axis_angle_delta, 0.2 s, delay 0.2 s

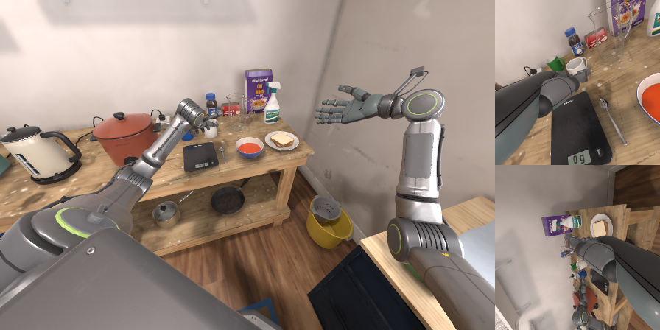R 774 76 386, -1 97 25, 63 20 -75, 40, tips 80 105 103, 39 158 128, 7 168 136, -25 158 129, -55 133 114. L 666 543 111, 15 -7 -99, -67 -74 -5, 27, tips 82 -105 103, 37 -145 136, 7 -155 144, -23 -146 137, -52 -123 119. Camera 131 42 580, 66 35 -67, 47 -89 0

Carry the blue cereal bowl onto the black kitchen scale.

right position: -0.7 7.2 1.8; rotation: 0.84 0.51 -0.16 25.2; gripper: 4.1; thumb: 0.1 -0.1 0.0; index: 0.0 0.3 -0.4; middle: 0.0 0.2 -0.1; ring: 0.0 0.2 -0.1; little: -0.1 0.2 -0.3
left position: -1.7 6.6 -2.8; rotation: -0.21 -0.02 0.98 12.2; gripper: 2.8; thumb: 0.0 0.0 0.0; index: -0.1 0.0 0.0; middle: 0.0 0.0 0.0; ring: 0.0 0.1 0.0; little: 0.0 0.0 0.0
